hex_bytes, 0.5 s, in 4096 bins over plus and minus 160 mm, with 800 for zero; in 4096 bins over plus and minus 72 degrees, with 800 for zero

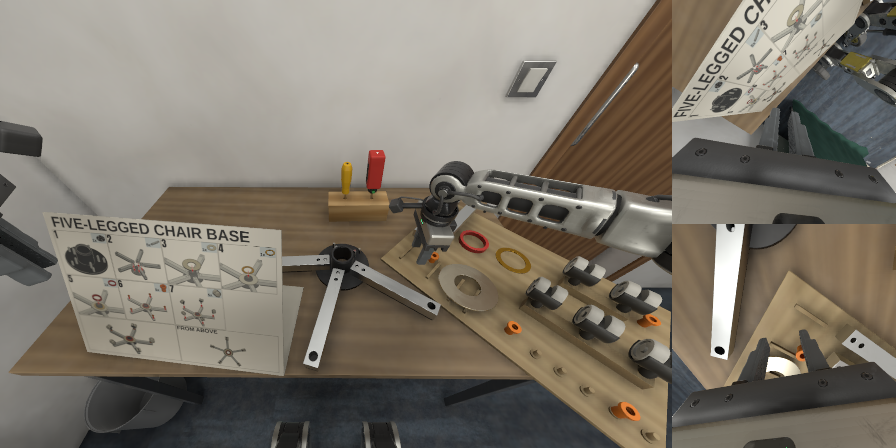R 208 449 338, -1 100 0, 3 0 100, 43. L -360 228 149, 1 100 0, 46 0 -89, 14. Base. Head 0 46. Camera 529, 0 72 69, 100 0 0

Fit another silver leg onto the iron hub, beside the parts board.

363BA08127FB8054959D0800800800800800800DF6800800800800800
